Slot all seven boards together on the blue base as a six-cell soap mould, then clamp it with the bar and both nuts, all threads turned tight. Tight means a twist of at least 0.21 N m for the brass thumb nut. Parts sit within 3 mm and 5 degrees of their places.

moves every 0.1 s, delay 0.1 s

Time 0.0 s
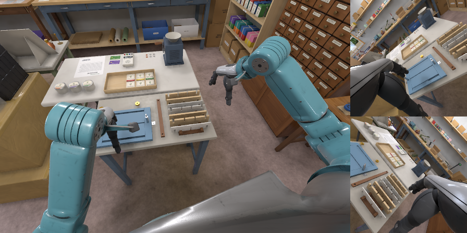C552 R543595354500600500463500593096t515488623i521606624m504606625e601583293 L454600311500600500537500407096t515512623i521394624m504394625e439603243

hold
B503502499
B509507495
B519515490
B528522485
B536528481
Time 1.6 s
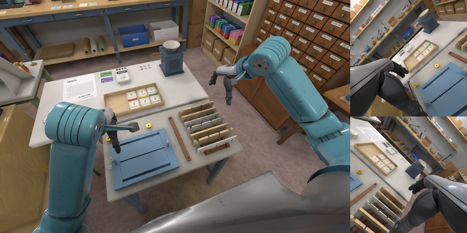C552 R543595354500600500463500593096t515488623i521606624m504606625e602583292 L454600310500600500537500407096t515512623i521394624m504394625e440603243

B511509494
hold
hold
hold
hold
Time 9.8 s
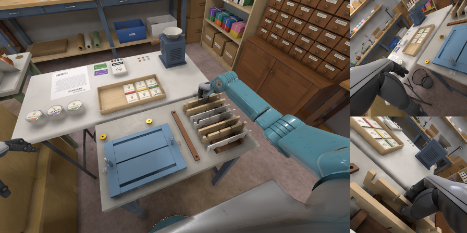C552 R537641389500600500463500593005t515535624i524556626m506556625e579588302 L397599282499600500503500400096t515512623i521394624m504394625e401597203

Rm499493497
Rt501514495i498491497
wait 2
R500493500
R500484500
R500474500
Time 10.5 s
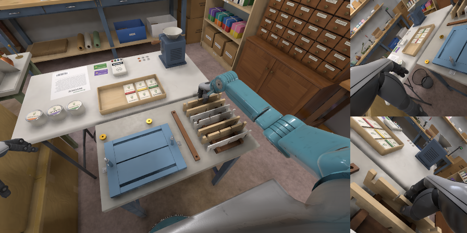C552 R537641389500600500463500593005t515536624i524556626m506556625e579588302 L397599282499600500503500400096t515512623i521394624m504394625e401597203

R499466499
R494459497
R487457492
R475465484
R464477477
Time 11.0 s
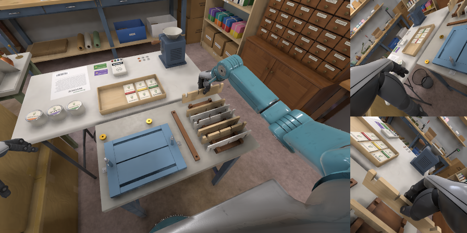C552 R534621388500600501463499593005t515536624i524555626m506556625e582584304 L397599282499600500503500400096t515512623i521394624m504394625e401597203

R458489473499500500500
R455497471
R454500470
R454500471
R455500471
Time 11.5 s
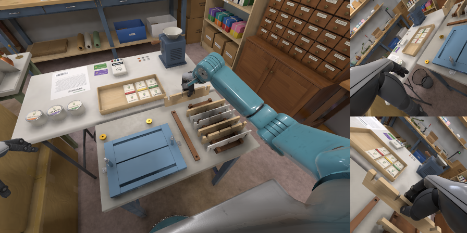C552 R513615373500600500463500593005t515536624i524555626m506556625e573588304 L397599282499600500503500400096t515512623i521394624m504394625e401597203

R455500471
R454500470
R454500470e470505498
R455499471e469503497
R455499471e470499499
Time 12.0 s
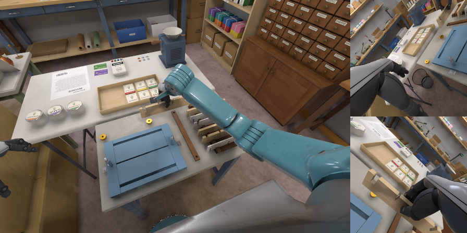C552 R488615357500600500463500593005t515536624i524555626m506556625e558593302 L397599282499600500503500400096t515512623i521394624m504394625e401597203

R455500471e471495501
R456503472e470496498
R461511475
R467520478t503515495m500494497
R478528485
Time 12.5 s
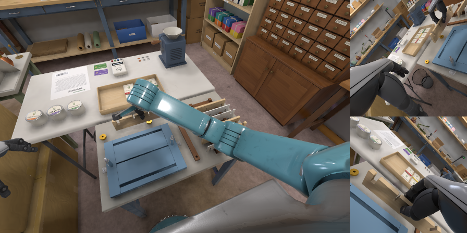C552 R465617342500600500463500593005t515536624i524555626m506556625e541592300 L397599282499600500503500400096t515512623i521394624m504394625e401597203

R487532491
R495531496
R498526498
R500514500
hold
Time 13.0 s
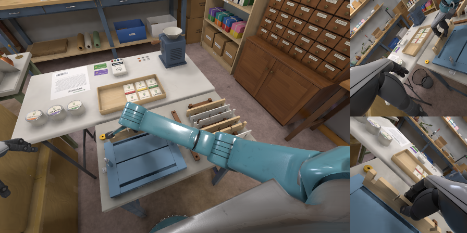C552 R458632337500600500463500593005t515536624i524556626m506556625e537595294 L397599282499600500503500400096t515512623i521394624m504394625e401597203

hold
hold
R500506500
R500512500501501499500
R500512499
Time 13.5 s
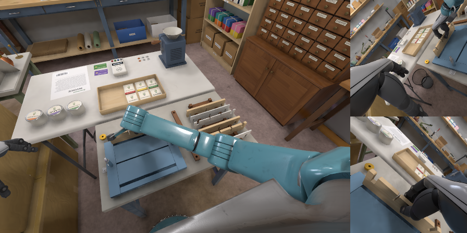C552 R458635337500600500463500593005t515536624i524556626m506556625e538596293 L397599282499600500503500400096t515512623i521394624m504394625e401597203

R500508499
R500507500
R500507501
R500504500
hold
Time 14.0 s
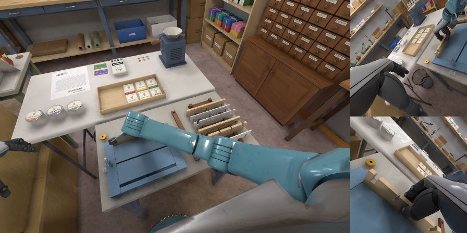C552 R458640337501600501464500593005t515536624i524555626m506556625e537596292 L397599282499600500503500400096t515512623i521394624m504394625e401597203

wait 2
Rt501508498i499495498m500497499
R500500500t499500500i500499500m500499500
R500499500t500499500i500501500m500501500
R500495500t500499500i500502500m500502500
R500485500t500499500i500502500m500503500e501496506
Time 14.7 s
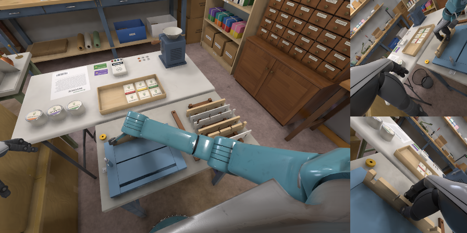C552 R458640337501600501464500593007t515534624i524556626m506556625e537597292 L397599282499600500503500400096t515512623i521394624m504394625e401597203

R502473501t500498500i500503500m500503500
R509465503500500501500t500496500i500506500m500504500
R519464505m500504500
R534476508t500499500
R545490511i499501500
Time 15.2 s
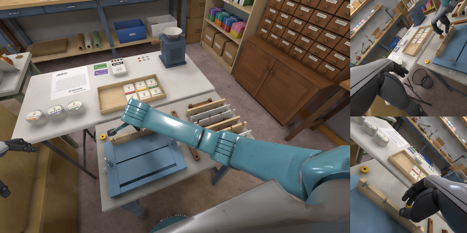C552 R463626338500600501464499593017t515530624i524562626m506562625e541595296 L397599282499600500503500400096t515512623i521394624m504394625e401597203

R551499513
R551500513e547500503
R551500512
R551500512
R551500513499500500500
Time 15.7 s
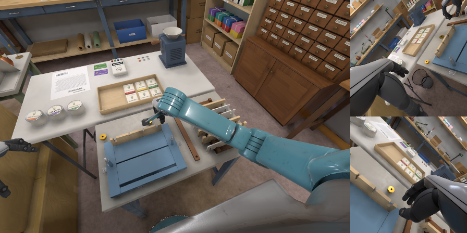C552 R486623344500600501464499593018t515530624i523564626m506563625e564596297 L397599282500600500503501400096t515512623i521394624m504394625e401597203

R551500513
R551501513
R551501512
R551500512
R551500513500499500500e542479492
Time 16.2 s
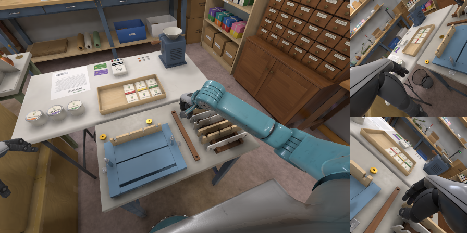C552 R516623352500600500464500593018t515530624i523564626m506563625e588591294 L397599282500600500503501400096t515512623i521394624m504394625e401597203

R551500513e540476491
R550501513e536476490
R545507511
R538516509
R524524506
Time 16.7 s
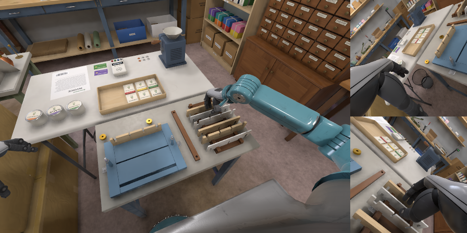C552 R540623358499600500463499593018t515530624i523564626m506563625e607579289 L397599282499600500503501400096t515512623i521394624m504394625e401597203

R511529503
R503526500
R500520500
R500517500
R500514500
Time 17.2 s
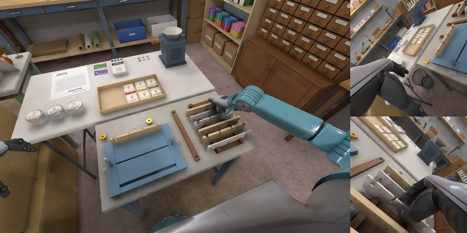C552 R549637360499600500463500593018t515530624i523564626m506563625e609581285 L397599282499600500503500400096t515512623i521394624m504394625e401597203

R499508499
hold
R500500500
hold
hold
hold
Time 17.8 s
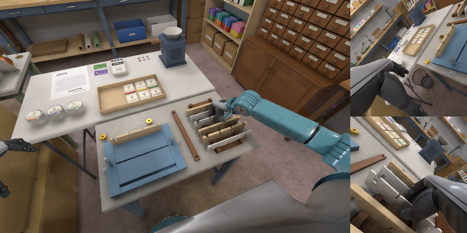C552 R549640360499600500463500593018t515530624i523564626m506563625e607583284 L397599282499600500503500400096t515512623i521394624m504394625e401597203

Rt500505500i500493500m500495500
hold
Rt500505500i500493499m500495500
Rt500505500i500493499m500495500
Rt500505500i500494500m500495500
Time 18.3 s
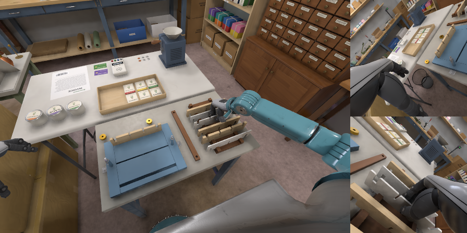C552 R549640360500600500463500593008t515535624i524557626m506559625e607583284 L397599282499600500503500400096t515512623i521394624m504394625e401597203

Rt500505500i500495500m500495500
Rt500501500i500498500
R500501500t501507497i499496498m500498498
Rt501514495i498493497m499496497
Rt502519493i498491496m499494496
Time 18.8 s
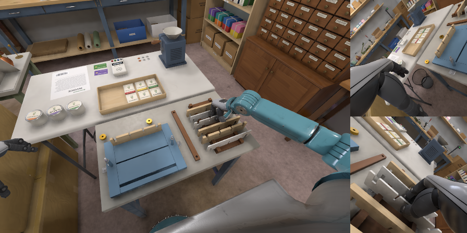C552 R549640360499600500463500593001t515537625i524553626m507553625e607583284 L397599282499600500503500400096t515512623i521394624m504394625e401597203

Rt502517493
Ri497490496m500493497
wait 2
R500492500
R500483500
R500473500
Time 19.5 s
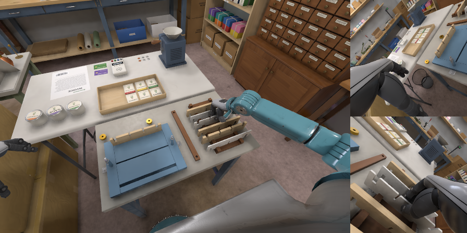C552 R549639360499600500463500593000t515539624i524553626m507553625e608582284 L397599282499600500503500400096t515512623i521394624m504394625e401597203

R499466499
R493459496500500499500
R484457492
R471466486
R460479479
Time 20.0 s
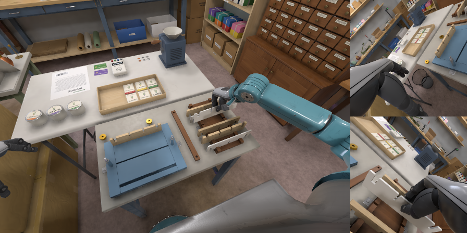C552 R547623359500600501463499593000t515539624i524552626m507553625e610576288 L397599282499600500503500400096t515512623i521394624m504394625e401597203

R454491476
R452497475
R451499474
R451500474
R451500474
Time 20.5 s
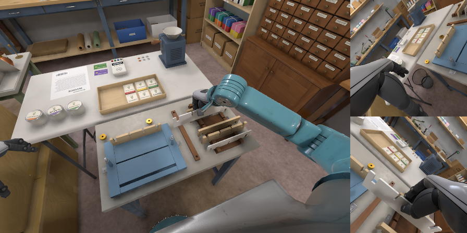C552 R522615345500600501463500593000t515539624i524552626m507553625e595587293 L397599282499600500503500400096t515512623i521394624m504394625e401597203

R451500474
R451500474e455513506
R452500474e454510504
R452500474e453509501
R451500474e452507498
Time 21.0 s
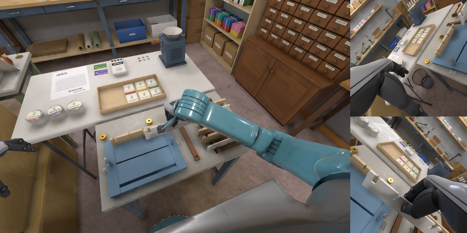C552 R496615331501600500463500593000t515539624i524552626m507553625e571596296 L397599282499600500503500400096t515512623i521394624m504394625e401597203

R451500474e451504496
R453501475e454502494
R460511479
R470521484
R484529491
